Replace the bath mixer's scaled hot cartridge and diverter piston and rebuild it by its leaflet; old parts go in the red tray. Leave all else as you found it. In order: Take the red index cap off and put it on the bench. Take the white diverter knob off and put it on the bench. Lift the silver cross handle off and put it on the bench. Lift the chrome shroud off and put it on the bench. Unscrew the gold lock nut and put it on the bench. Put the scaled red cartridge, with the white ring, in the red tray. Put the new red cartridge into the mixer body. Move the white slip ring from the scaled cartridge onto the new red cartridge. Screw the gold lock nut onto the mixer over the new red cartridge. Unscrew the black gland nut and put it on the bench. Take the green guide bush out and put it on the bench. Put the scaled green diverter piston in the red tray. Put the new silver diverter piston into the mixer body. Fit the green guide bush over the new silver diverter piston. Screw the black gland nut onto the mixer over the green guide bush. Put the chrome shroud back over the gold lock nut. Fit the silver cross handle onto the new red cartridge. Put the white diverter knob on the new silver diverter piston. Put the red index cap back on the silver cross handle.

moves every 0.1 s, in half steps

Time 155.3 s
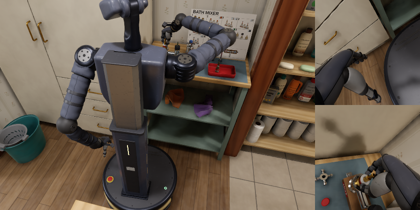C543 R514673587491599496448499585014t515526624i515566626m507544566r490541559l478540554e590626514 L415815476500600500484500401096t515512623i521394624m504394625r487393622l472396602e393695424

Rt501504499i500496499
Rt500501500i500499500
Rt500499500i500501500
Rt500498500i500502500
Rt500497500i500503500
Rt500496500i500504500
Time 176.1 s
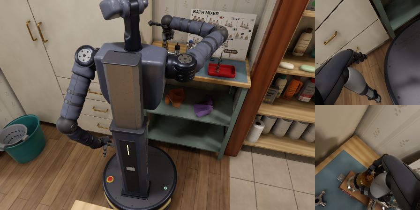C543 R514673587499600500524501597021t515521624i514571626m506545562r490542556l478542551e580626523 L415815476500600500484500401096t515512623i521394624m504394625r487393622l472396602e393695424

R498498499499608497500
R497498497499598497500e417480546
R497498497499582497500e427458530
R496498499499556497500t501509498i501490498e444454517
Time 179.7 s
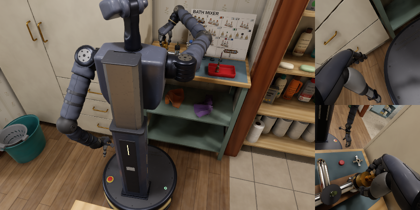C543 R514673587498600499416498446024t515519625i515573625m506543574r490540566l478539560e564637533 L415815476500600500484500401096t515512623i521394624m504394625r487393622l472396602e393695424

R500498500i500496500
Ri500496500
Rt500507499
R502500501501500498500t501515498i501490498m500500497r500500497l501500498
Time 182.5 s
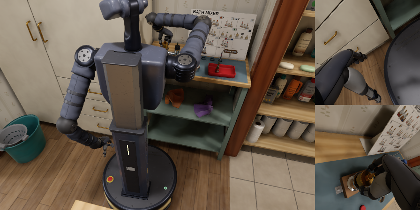C543 R514674587500600500587500549024t515520624i516574626m506545563r490543556l478542551e560617532 L415815476500600500484500401096t515512623i521394624m504394625r487393622l472396602e393695424

Rt500496500i500502500
hold
hold
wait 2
R500500500500498500500
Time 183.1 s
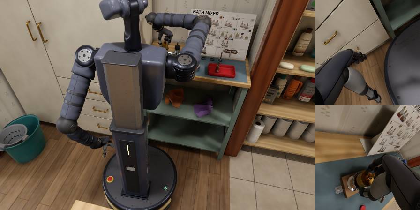C543 R514674587500600500587500549028t514517624i516576626m506545563r490543556l478542551e560616532 L415815476500600500484500401096t515512623i521394624m504394625r487393622l472396602e393695424

R500500500500480500500e511486491
R500500500500456500500
R500498500500428500500
R500500500500408500500
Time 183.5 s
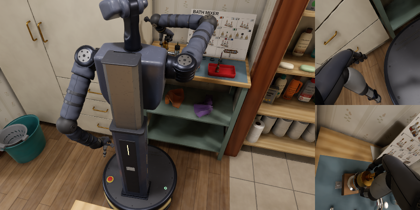C543 R514674587500600500568500573028t514517624i516576626m506545563r490543556l478542551e567615529 L415815476500600500484500401096t515512623i521394624m504394625r487393622l472396602e393695424

R502500501500396500500
R500500500500394500500
R500498500500396500500
R498500499499400502500e554526459
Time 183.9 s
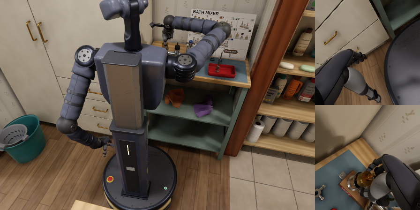C543 R514674587501600499489501599028t514517624i516576626m506545563r490543556l478542551e583619519 L415815476500600500484500401096t515512623i521394624m504394625r487393622l472396602e393695424

R499500502501406503500
R497500501502412501500
R499500502500416500500
R500500500500416500500
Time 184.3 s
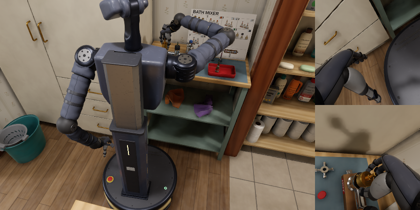C543 R514673587500600500431500573028t514517624i516576626m506545563r490543556l478542551e589625515 L415815476500600500484500401096t515512623i521394624m504394625r487393622l472396602e393695424

R498500499500416500500e487560521
R498500499500410500500e470570534
R500502500500402500500m500500501
R500502500500396500500
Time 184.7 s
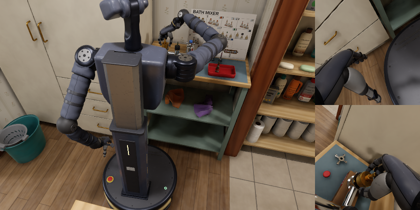C543 R514674587500600500401500512028t514516624i516576626m506545563r490543556l478542551e583637521 L415815476500600500484500401096t515512623i521394624m504394625r487393622l472396602e393695424

R498500499501392498500
R498500499503400499500t500506500i499495500m500499511r500497510l501497509
R498500499500418500500e422486544
R501500498501442498500i499495500
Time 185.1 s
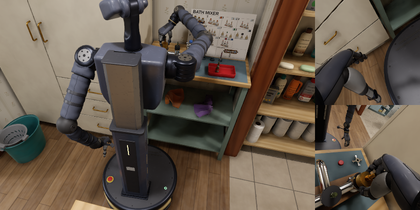C543 R514674587499600500412499453024t515519625i515572626m506543572r490540564l479539558e566638532 L415815476500600500484500401096t515512623i521394624m504394625r487393622l472396602e393695424

R500498500501472498500t500499500i500494500
Rt500502500i500498500
Rt500509498i501492498m500500499r500500499l500501499
R502500501501512498500t500517496i502486496m500500497r500500497l500500498
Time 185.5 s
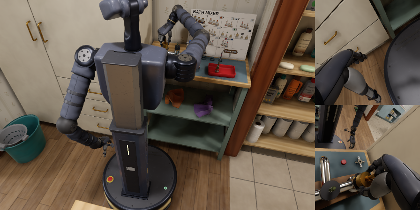C543 R514674587499600500418499443022t516519624i515570626m506543573r490540565l479539559e562637534 L415815476500600500484500401096t515512623i521394624m504394625r487393622l472396602e393695424

R502500501501536498500t501521495i503481494l501500497
R503500499501564498500m500500497r500500497l501501497e566506465
R503498499500588500500m500500497r500500497l501501497
R502498501500602500500m500500497r500500497
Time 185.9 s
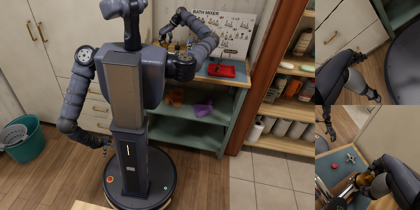C543 R514674587501600500402500482021t514520624i516570625m506543570r490540562l479540556e574638528 L415815476500600500484500401096t515512623i521394624m504394625r487393622l472396602e393694424

R502498501502608501500t504520496m500500497r500500497l500500498e578486442
R501498498502604501500
R501498498502596501500m500500497r500501497l500500498
R501498498502592501500
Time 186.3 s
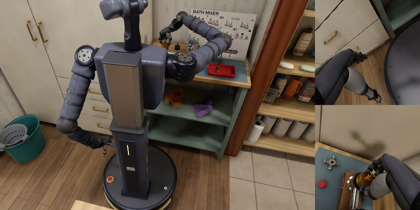C543 R514674587501600500421501561021t514521624i516570625m506544566r490540558l479540553e588634517 L415815476500600500484500401096t515512623i521394624m504394625r487393622l472396602e393695424

R499498497502588501500t504519496m500500497l500501498
R499498497500586500500
R499498497500590500500m500501498r500501499l500501499
R499498497500596500500
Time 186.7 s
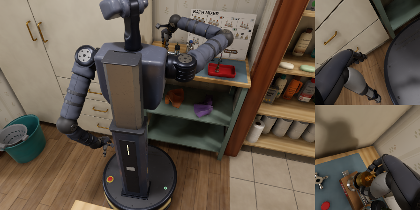C543 R514674587499600499474501597021t514522624i516571625m506544563r490541557l478541551e588628516 L415815476500600500484500401096t515512623i521394624m504394625r487393622l472396602e393695424

R499498497501602498500
R496498499501606498500t505518496m500501500r499502499l500501500
R496498499501608498500
R498498499501608498500e417486554
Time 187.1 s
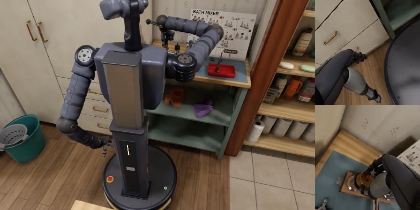C543 R515674587498600500550501587021t515522624i516571625m506545563r490543556l478542551e577626525 L415815476500600500484500401096t515512623i521394624m504394625r487393622l472396602e393695424

R496498499499600497500e417478546
R496498499499582497500e425464534
R496498501499558497500t502510498i500489498e443456519
R498498499501528498500t500501500i500499500
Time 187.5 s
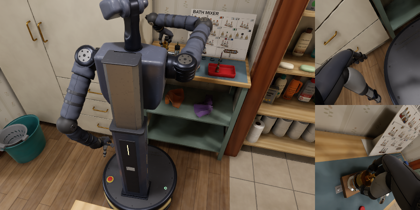C543 R515674587499600500585501552022t515522624i515572625m506545563r490543556l478542551e562619532 L415815476500600500484500401096t515512623i521394624m504394625r487393622l472396602e393694424

R498498499501508498500t500498500i501501500e487484502
Rt500497500i501501500e491488501
Rt500496500i500502500
hold
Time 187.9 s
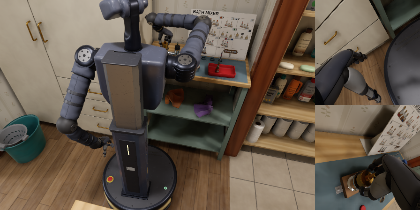C543 R514674587500600500587500549027t515518624i515575625m506545563r490543556l478542551e560617532 L415815476500600500484500401096t515512623i521394624m504394625r487393622l472396602e393695424

Ri500501500
hold
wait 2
R500500500500474500500
R500500500500444500500
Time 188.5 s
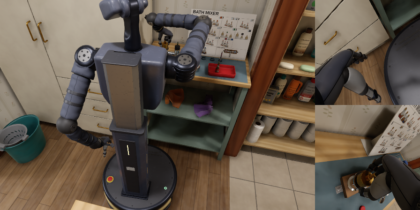C543 R514674587500600500583500555029t515517624i516576625m506545563r490543556l478542551e562617532 L415815476500600500484500401096t515512623i521394624m504394625r487393622l472396602e393695424

R500500500500420500500
R500500500500404500500e576500456
R500500500500396500500
R500500500500394500500
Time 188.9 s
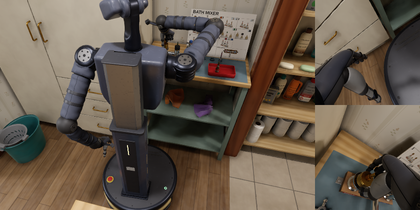C543 R514674587500600500531500595028t515517624i516576625m506545563r490543556l478542551e577617523 L415815476500600500484500401096t515512623i521394624m504394625r487393622l472396602e393695424

R500500500500396500500e564522452
R500500500500398500500e547512459
R499500502499404502500
R497500501499412502500
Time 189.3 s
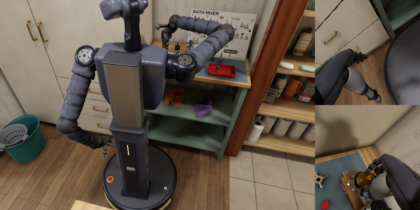C543 R515674587501600500465501594028t515517624i516576625m506545563r490543556l478542551e588622515 L415815476500600500484500401096t515512623i521394624m504394625r487393622l472396602e393695424

R497500501502418501500e506528500
R499500502502418501500e496542511
R498498499500416500500e483570526
R498502499501410498500e464578539
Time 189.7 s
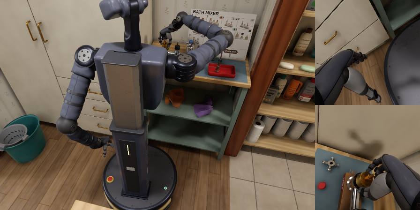C543 R514673587500600500413500550029t515517624i516576625m506545563r490543556l478542551e587632517 L415815476500600500484500401096t515512623i521394624m504394625r487393622l472396602e393694424

R500502500501400498500
R501502498500394500500
R498500499500394500500t500502500i499498500m500499506r500498505l501498504
R498500499501406498500t500506500i499495500m500498512r500497510l501497509
